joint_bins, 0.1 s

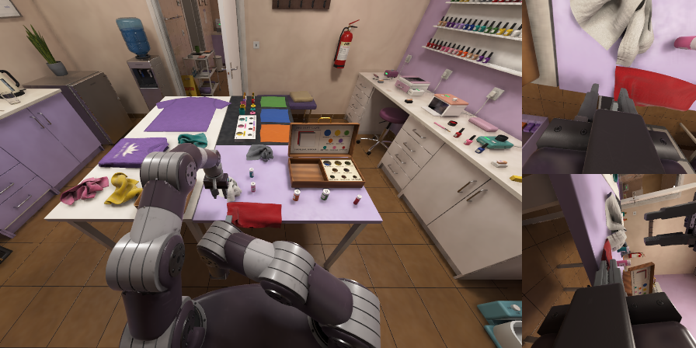R joints -62 63 24 88 66 -79 -95, 450 115 821, 98 -6 -17, 17 -1 99, 6. L joints -5 32 24 75 0 47 1, 530 150 903, 3 0 -100, -6 -100 0, 37. Torso joints 658. Base. Camera 24 -4 1536, 70 -5 -71, -6 -100 0

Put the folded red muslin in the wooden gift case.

128 128 128 128 128 128 128 4 126 136 128 123 129 127 130 101 128 128 128 128
